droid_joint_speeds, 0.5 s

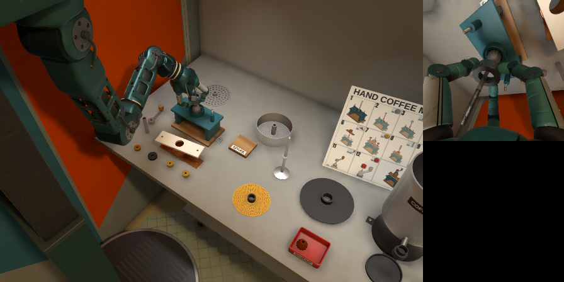R joints -25 6 100 -46 -83 -98, 491 90 921, 30 2 -95, -55 82 -15, 42, tips 0 -35 152, 15 9 151, -30 17 152. Torso joints 790. Base. Camera -157 -611 1774, 48 45 -75, 67 -74 -2

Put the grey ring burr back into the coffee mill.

[0.01, 0.00, -0.05, 0.00, 0.04, 0.04, 0.82, 0.000, 0.000, 0.000, 0.000, 0.000, 0.000, 0.000, 0.000, 0.000, 0.000, 0.000, 0.000, 0.000]
